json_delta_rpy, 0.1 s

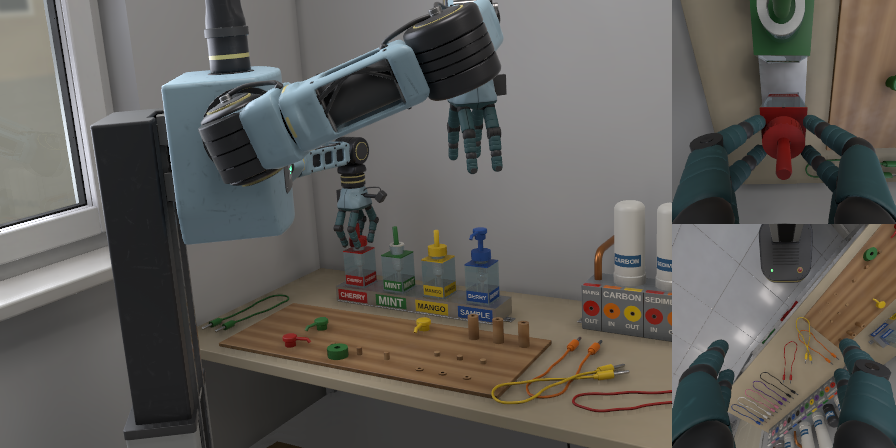R 411 -17 1257, 0 0 -100, 0 100 0, 112, tips 19 -66 131, 19 66 131, -19 66 131, -19 -66 131. L 282 701 953, 0 -1 -100, -66 -75 1, 38, tips 19 27 131, 19 -27 131, -19 -27 131, -19 27 131. Base. Camera 112 -1282 1482, 6 97 -24, 99 -8 -8

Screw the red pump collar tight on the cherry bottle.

{"left": {"position": {"x": 0.1, "y": 0.4, "z": 0.2}, "rotation": {"roll": -0.1, "pitch": -0.2, "yaw": 11.2}}}
